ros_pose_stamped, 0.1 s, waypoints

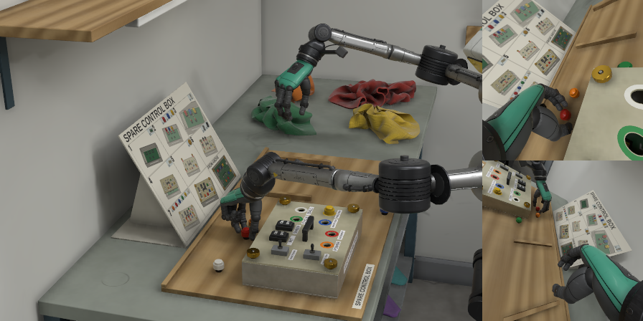R 662 -198 185, 0 -1 -100, 54 84 -1, 37, tips 15 21 124, 23 72 125, 6 73 125, -10 40 66, -21 39 60. L 672 208 34, -1 0 -100, -76 65 0, 33, tips 14 -23 125, 24 -71 125, 6 -71 126, -10 -41 66, -22 -39 60. Base. Camera 162 1782 898, 29 -88 -38, -95 -31 -2
right_pose: {position: {x: 0.6621, y: -0.1983, z: 0.1849}, orientation: {x: -0.282, y: -0.959, z: 0.003, w: 0.000}}
right_gripper: {position: 0.0367}
right_thumb: {thumb_x: 0.0149, thumb_y: 0.0210, thumb_z: 0.1240}
right_index: {index_x: 0.0235, index_y: 0.0725, index_z: 0.1255}
right_middle: {middle_x: 0.0063, middle_y: 0.0728, middle_z: 0.1251}
right_ring: {ring_x: -0.0098, ring_y: 0.0401, ring_z: 0.0659}
right_little: {little_x: -0.0214, little_y: 0.0389, little_z: 0.0596}
left_pose: {position: {x: 0.6716, y: 0.2085, z: 0.0340}, orientation: {x: 0.421, y: -0.907, z: -0.001, w: 0.003}}
left_gripper: {position: 0.0327}
left_thumb: {thumb_x: 0.0145, thumb_y: -0.0232, thumb_z: 0.1247}
left_index: {index_x: 0.0239, index_y: -0.0711, index_z: 0.1254}
left_middle: {middle_x: 0.0064, middle_y: -0.0708, middle_z: 0.1255}
left_ring: {ring_x: -0.0097, ring_y: -0.0405, ring_z: 0.0664}
left_little: {little_x: -0.0215, little_y: -0.0390, little_z: 0.0599}
base: {forward: 0.0000, left: 0.0000, turn_left: 0.000}

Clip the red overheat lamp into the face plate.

right_pose: {position: {x: 0.6623, y: -0.1974, z: 0.1849}, orientation: {x: -0.285, y: -0.959, z: 0.004, w: 0.000}}
right_gripper: {position: 0.0368}
right_thumb: {thumb_x: 0.0150, thumb_y: 0.0209, thumb_z: 0.1240}
right_index: {index_x: 0.0234, index_y: 0.0725, index_z: 0.1255}
right_middle: {middle_x: 0.0063, middle_y: 0.0733, middle_z: 0.1250}
right_ring: {ring_x: -0.0100, ring_y: 0.0402, ring_z: 0.0657}
right_little: {little_x: -0.0209, little_y: 0.0390, little_z: 0.0591}
left_pose: {position: {x: 0.6714, y: 0.2082, z: 0.0345}, orientation: {x: 0.421, y: -0.907, z: -0.001, w: 0.003}}
left_gripper: {position: 0.0186}
left_thumb: {thumb_x: 0.0147, thumb_y: -0.0315, thumb_z: 0.1248}
left_index: {index_x: 0.0239, index_y: -0.0650, index_z: 0.1254}
left_middle: {middle_x: 0.0064, middle_y: -0.0635, middle_z: 0.1256}
left_ring: {ring_x: -0.0097, ring_y: -0.0407, ring_z: 0.0664}
left_little: {little_x: -0.0207, little_y: -0.0391, little_z: 0.0588}
base: {forward: 0.0002, left: 0.0002, turn_left: 0.001}
